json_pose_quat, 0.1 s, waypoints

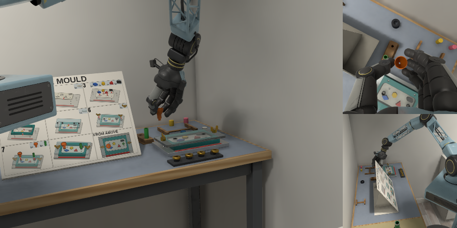R 855 -17 920, 17 46 -87, 95 -32 2, 28, tips 0 -25 176, 30 19 177, 0 27 179, -30 17 177. Camera -428 -617 1198, 90 39 -21, 39 -92 -5
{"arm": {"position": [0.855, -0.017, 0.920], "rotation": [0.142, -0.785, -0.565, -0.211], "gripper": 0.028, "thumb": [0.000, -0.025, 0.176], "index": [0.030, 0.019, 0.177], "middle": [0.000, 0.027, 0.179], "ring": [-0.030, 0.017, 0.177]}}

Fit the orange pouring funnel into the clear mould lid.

{"arm": {"position": [0.822, -0.083, 0.927], "rotation": [0.075, -0.892, -0.380, -0.231], "gripper": 0.013, "thumb": [0.000, -0.019, 0.174], "index": [0.030, 0.019, 0.176], "middle": [0.000, 0.017, 0.176]}}
